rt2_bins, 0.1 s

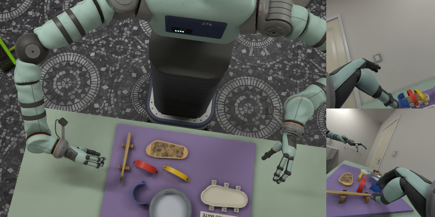R 538 -254 101, -12 66 -74, 52 68 52, 21, tips 13 22 105, 18 56 105, 3 56 105. L 506 279 221, 71 -41 -57, -68 -18 -71, 81, tips 13 10 103, 18 -89 104, 3 -89 105. Base. Camera 642 -23 1170, -27 -4 -96, -15 99 0

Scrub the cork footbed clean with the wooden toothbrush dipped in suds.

0 128 133 129 136 107 144 188 128 128 128 128 128 128 128 128 128 128 128 128 128 128 128 0 128 128 128 128 128 128 128 128 128 128 128 128
